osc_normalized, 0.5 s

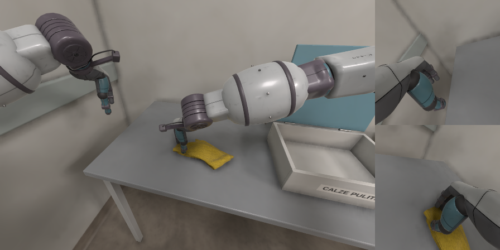R 727 -73 822, 1 0 -100, 100 8 1, 42, tips 21 27 153, 30 89 154, 6 89 154. L 814 196 994, 1 1 -100, -98 -18 -1, 60, tips 21 -17 154, 30 -98 155, 6 -98 154. Base. Head -10 35. Camera 263 -15 1249, 81 -14 -57, -18 -98 0

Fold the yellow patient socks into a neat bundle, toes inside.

[0.000, 0.003, -0.001, 0.003, 0.006, 0.005, 0.43, -0.002, 0.027, -0.001, 0.000, -0.030, -0.001, 0.000, -0.032, -0.003, 0.000, 0.000, 0.000, 0.000, 0.000, 0.000, -0.01, 0.000, 0.000, 0.000, 0.000, 0.000, 0.000, 0.000, 0.000, 0.000, 0.000, 0.000, 0.000, 0.000, 0.000]
